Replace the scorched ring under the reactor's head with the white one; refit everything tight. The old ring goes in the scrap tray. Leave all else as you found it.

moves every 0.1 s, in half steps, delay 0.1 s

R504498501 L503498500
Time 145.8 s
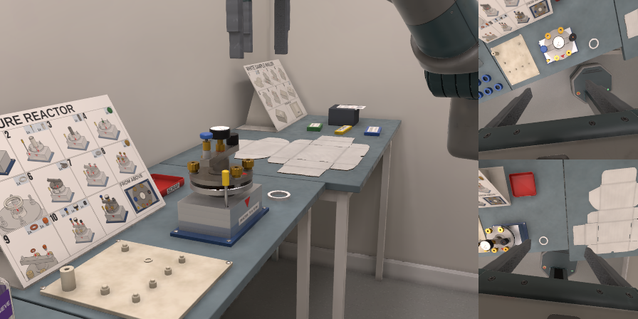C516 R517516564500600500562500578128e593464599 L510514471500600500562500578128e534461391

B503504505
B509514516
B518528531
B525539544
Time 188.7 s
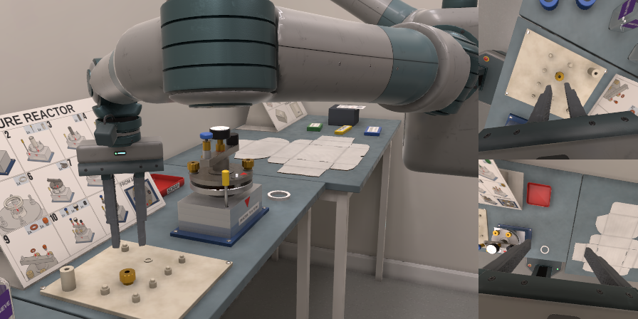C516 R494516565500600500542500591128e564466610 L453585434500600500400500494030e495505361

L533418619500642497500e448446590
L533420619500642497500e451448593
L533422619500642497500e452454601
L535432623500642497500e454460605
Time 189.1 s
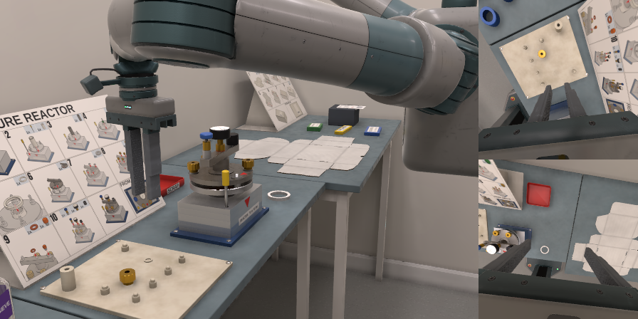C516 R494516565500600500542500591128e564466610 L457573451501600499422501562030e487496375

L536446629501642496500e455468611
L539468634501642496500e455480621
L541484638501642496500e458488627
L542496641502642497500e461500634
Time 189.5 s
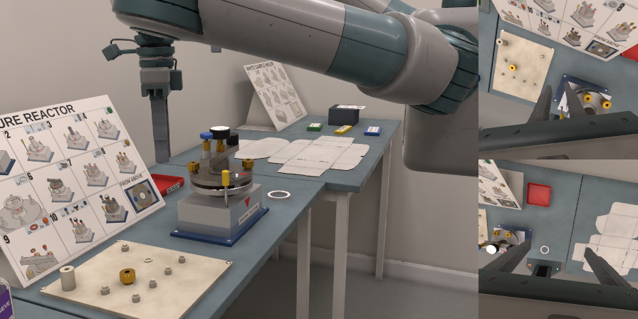C516 R494516565500600500542500591128e564466610 L463562475501600498505502600030e479489393

L544498637502642497500e467506632
L558500618502642497500e475512617
L571500593502638497500e483514596
L571512556502616497500e487522562
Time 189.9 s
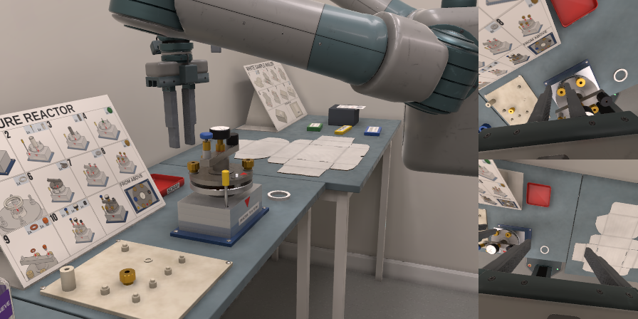C516 R494516565500600500542500591128e564466610 L470561498502600497578501563030e473489415

L557524526502586497500e491524533
L535536506502550497500
L517536500501524498500
L508538499
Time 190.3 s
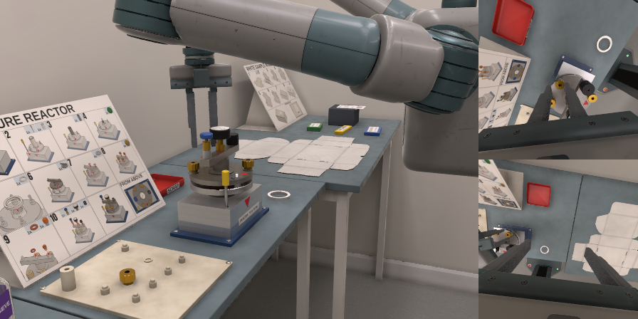C516 R494516565500600500542500591128e564466610 L480565506502600497599499510030e471492423

L503536500
L503532500
L503526500
L501516498
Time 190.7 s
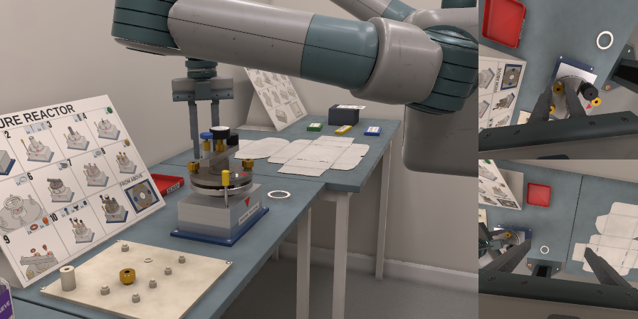C516 R494516565500600500542500591128e564466610 L481571506502600497600498507030e470496424

L501508498
hold
hold
hold
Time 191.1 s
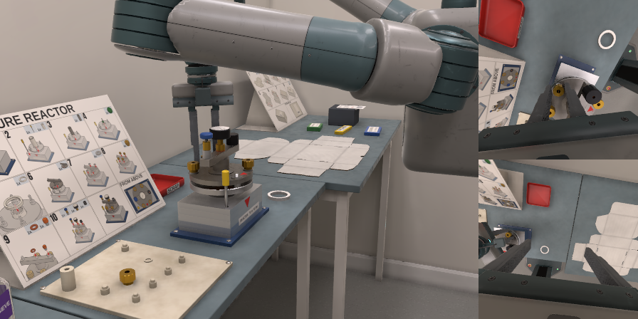C516 R494516565500600500542500591128e564466610 L481574506502600497600498507030e470498424

L503498500500500500470
hold
hold
hold
L503498500500492500500
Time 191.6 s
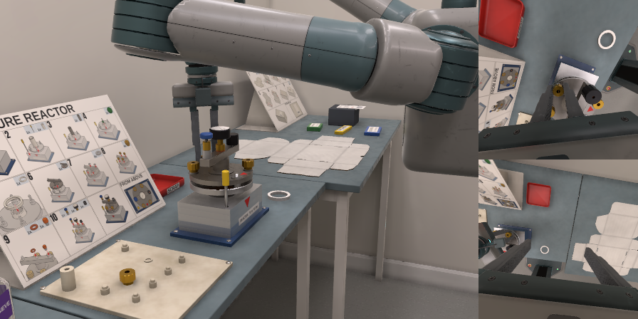C516 R494516565500600500542500591128e564466610 L481574506502600497600498507025e470498424

L503496500499452502500
L503496500498406503500e502484504
L503496500498372503500
L503496500497360505500e505474506
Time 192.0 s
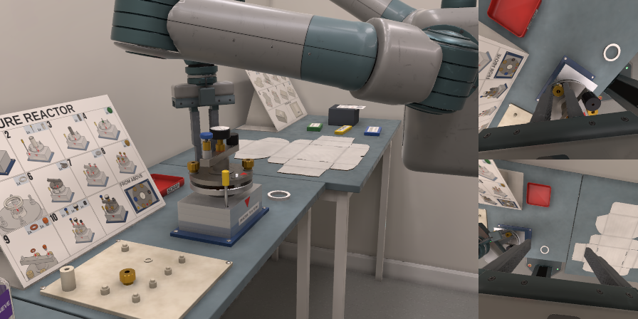C516 R494516565500600500542500591128e564466610 L481574506502600497592499539025e470497424

L503496500497356505500
L503496500497356505500
L503496500497354505500e506476509
L503496500494356505500
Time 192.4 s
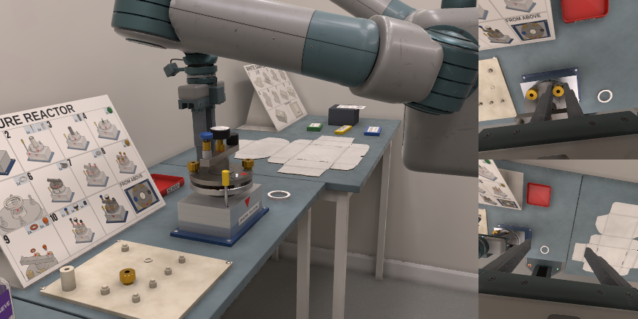C516 R494516565500600500542500591128e564466610 L481574506503600498532501595025e471493423

L503496500494356505500
L503496500494356505500e507472515
L503496500495354504500
L503496500495354504500e508470513
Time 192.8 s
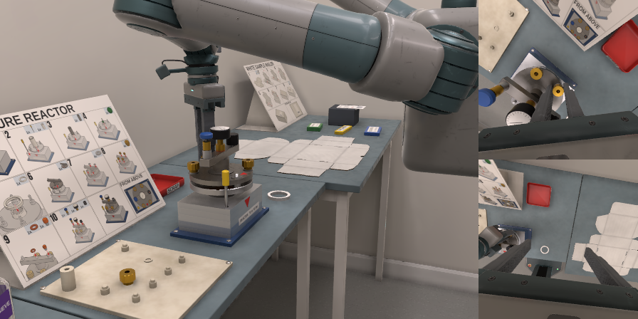C516 R494516565500600500542500591128e564466610 L481574506502600498450502586025e472489424

L503496500496354502500
L503496500496356502500e510468514
L503496500496356502500
L503496500495356504500
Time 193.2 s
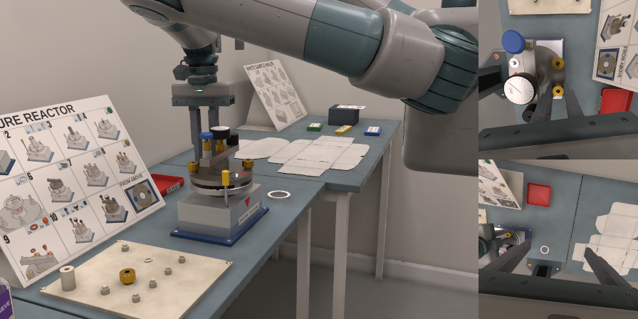C516 R494516565500600500542500591128e564466610 L481574506502600498402502518025e474484425

L503496500497354505500e512468514
L503496500497354505500
L503496500497354505500e516462516
L503496500497356505500
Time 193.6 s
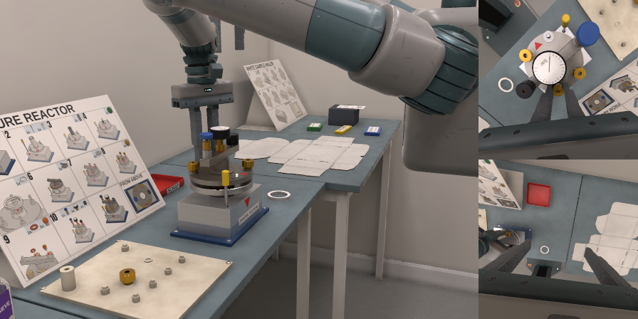C516 R494516565500600500542500591128e564466610 L481574506503600498422501437025e476478427

L503496500495356507500
L503496500495356507500e520458524
L503496500494356505500
L503496500494356505500
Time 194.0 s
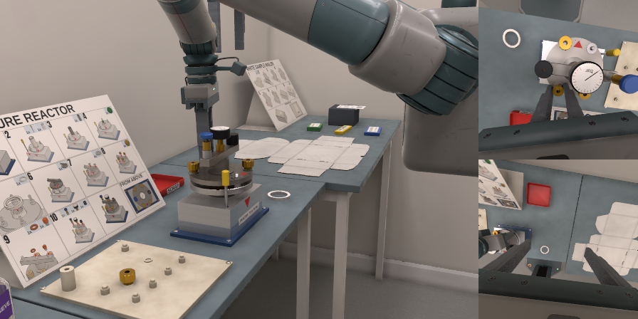C516 R494516565500600500542500591128e564466610 L481574506502600499496499400025e479472429

L503496500495356504500e526454536
L503496500493362503500
L503496500494402501500
hold
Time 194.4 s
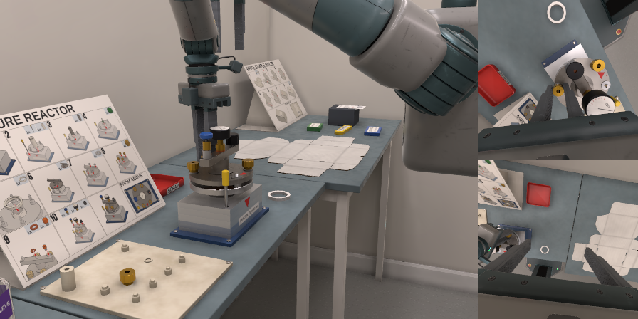C516 R494516565500600500542500591128e564466610 L481573506502600498571498430025e483463433

L503496500497482500500
hold
hold
hold
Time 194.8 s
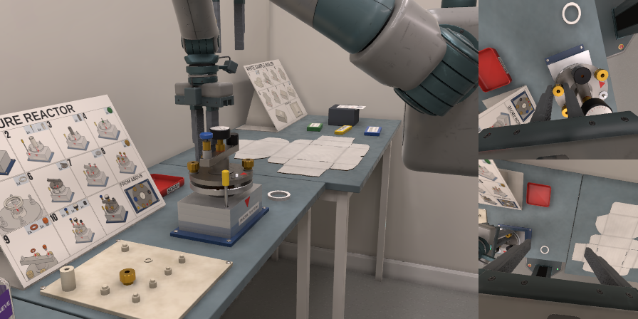C516 R494516565500600500542500591128e564466610 L481573506501600498580498440025e485461435

L503498500500550497510e471548482
L503498500501600496505
L501498498502638494500
L500500497503648495500
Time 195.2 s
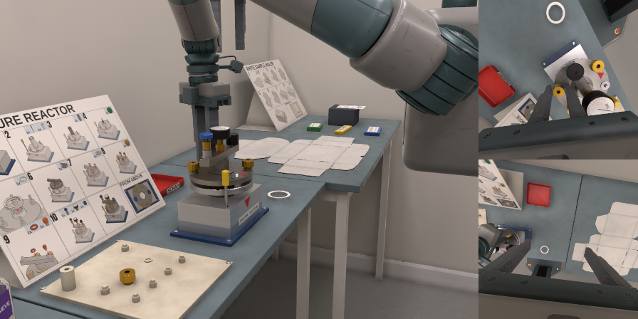C516 R494516565500600500542500591128e564466610 L481573506502600497555497417030e482466432

L501498498502650497500
L502498497502652497500e479544488
L503498500502650497500
L503500500503648495500
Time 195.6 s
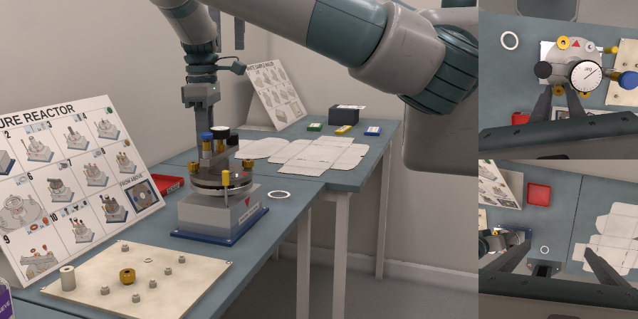C516 R494516565500600500542500591128e564466610 L481573506502600497470498405030e477475428

L503500500503646495500e486538492
L501500498503644495500
L501498498502644497500
L501498498502644497500e489532495
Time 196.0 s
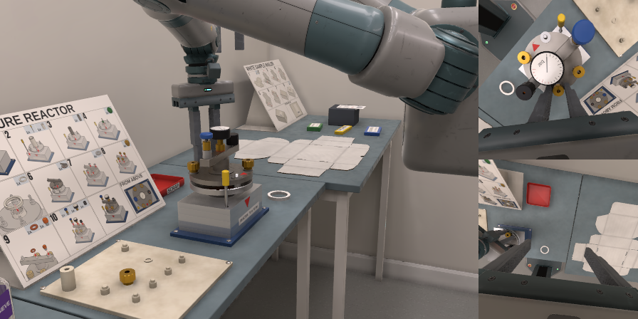C516 R494516565500600500542500591128e564466610 L481573506502600497408501461030e475481426

L503498500502644497500
L503498500503644495500
L503498500503644495500e491530499
L501498498503644495500
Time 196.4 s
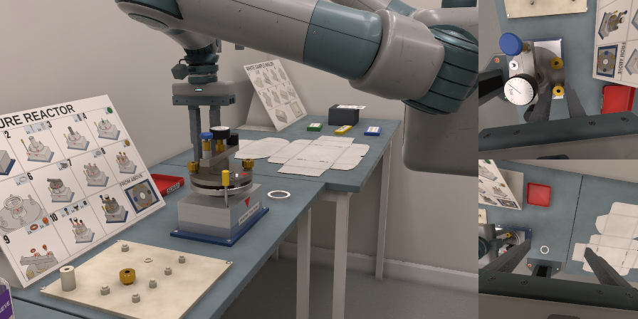C516 R494516565500600500542500591128e564466610 L481573506502600497410503543030e473486425

L503498500502644497500
L503500500502644497500e492530501
L502498501502646497500
L500498500502646497500
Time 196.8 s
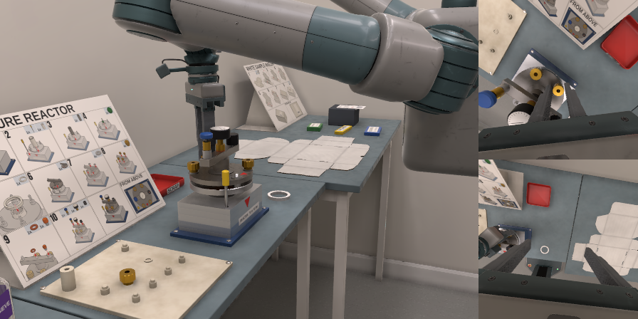C516 R494516565500600500542500591128e564466610 L481573506502600497474503596030e472491424

L501498498502644497500e494524501
L503498500502644497500
L503498500502644497500
L503498500502646497500e496520502
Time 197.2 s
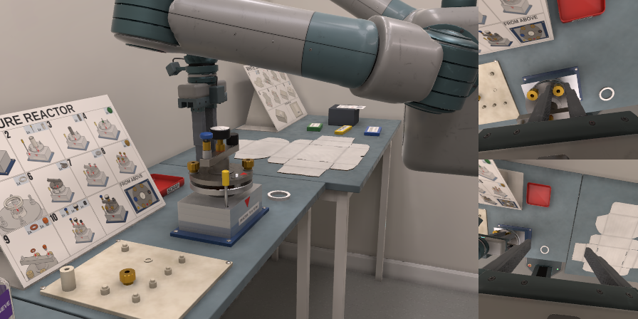C516 R494516565500600500542500591128e564466610 L481573506502600497556501583030e471495424

L503500500501624496500
L501498498501540498500
L503498500499450502470
L503498500498386503500e503482502
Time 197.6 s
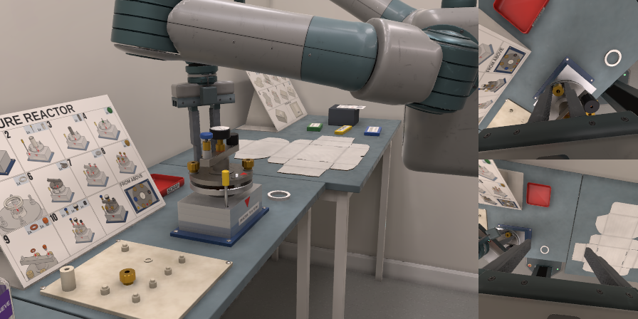C516 R494516565500600500542500591128e564466610 L481573506502600497590499543030e470498423

L503498500497364505500
L503498500497356505500
L503498500497356505500
L503498500497356505500e504480508
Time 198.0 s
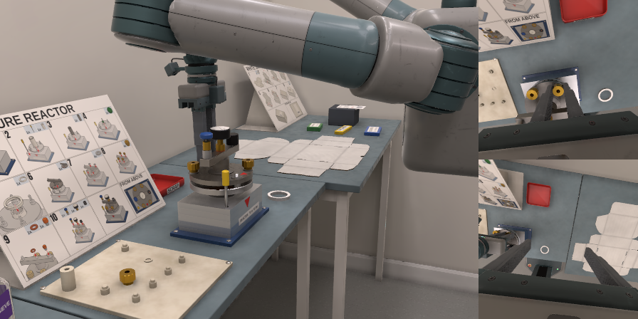C516 R494516565500600500542500591128e564466610 L481573506502600498534501594025e471495423

L503498500495356504500
L503498500495354504500e507472515
L503498500495354504500
L503498500495354504500e508470516
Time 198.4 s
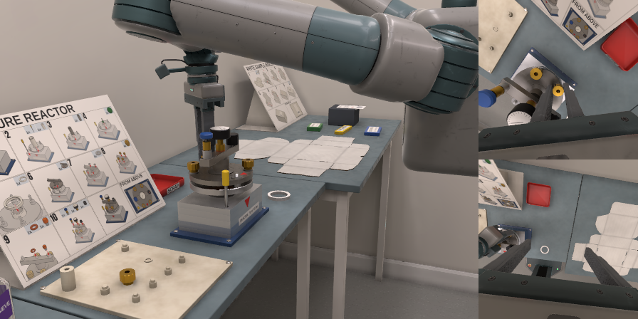C516 R494516565500600500542500591128e564466610 L481573506502600499451502587025e472491423

L503498500493356503500
L503498500493356503500
L503498500496356502500e508472513
L503498500496354502500
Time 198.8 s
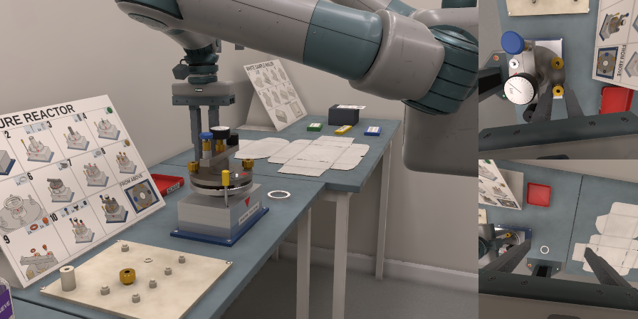C516 R494516565500600500542500591128e564466610 L481573506502600497402502520025e473486425

L503498500498354503500
L503498500497356505500e511470513
L503498500497356505500
L503498500497356505500e514464518
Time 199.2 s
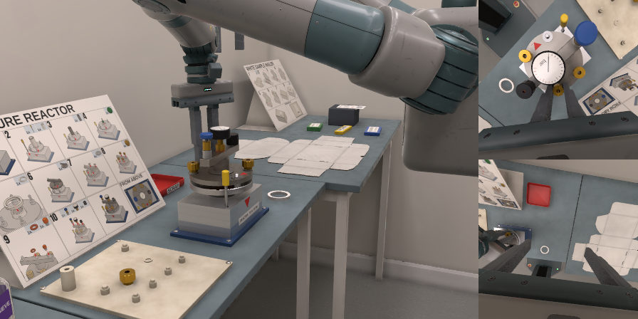C516 R494516565500600500542500591128e564466610 L481573506502600498421501439025e475481426

L503496500497356505500
L503496500494354505500
L503496500494352505500e517460527
L503496500494350505500
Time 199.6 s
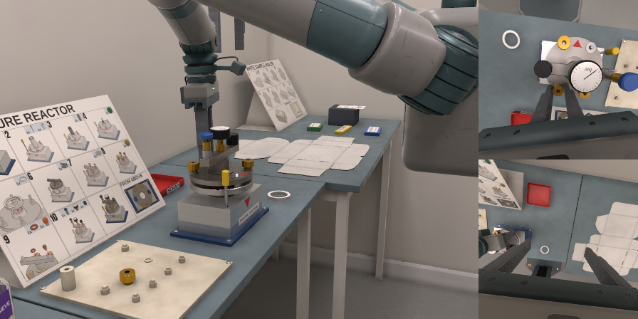C516 R494516565500600500542500591128e564466610 L481573506503600498494498400025e477475427

L503496500494350505500
L503496500495360504500e524456532
L503496500496404502500
L503496500497450500500
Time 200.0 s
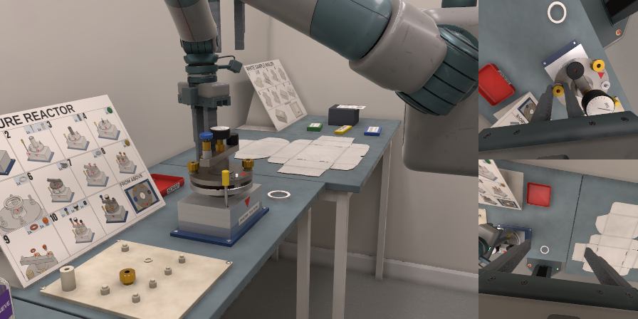C516 R494516565500600500542500591128e564466610 L481573506502600499571498430025e481467431

hold
hold
hold
L503496500498508499510
